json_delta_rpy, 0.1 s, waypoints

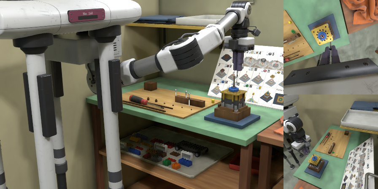R 631 -357 1017, 0 0 -100, -20 -98 0, 8. Base. Camera -696 -983 1309, 73 62 -27, 64 -77 -2

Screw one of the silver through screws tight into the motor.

{"arm": {"position": {"x": 0.3, "y": 0.4, "z": -23.7}, "rotation": {"roll": 0.0, "pitch": -0.1, "yaw": -0.6}, "grip": 0.00}, "base": {"forward": 0.1, "left": 0.7, "turn_left": 0.0}}
